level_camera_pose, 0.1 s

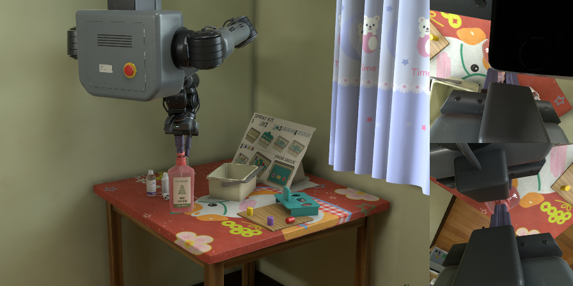R -129 563 2172, 4 96 26, 99 0 -17, 0. L -120 592 2217, -8 91 -40, -98 1 20, 17. Base. Camera 815, 0 24 97, 100 0 0
R468641793504596526599500483000 L470648804492591460402501520017 B500500500

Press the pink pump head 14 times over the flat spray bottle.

R468642793504596526599500483005 L470648804492591460402501520000
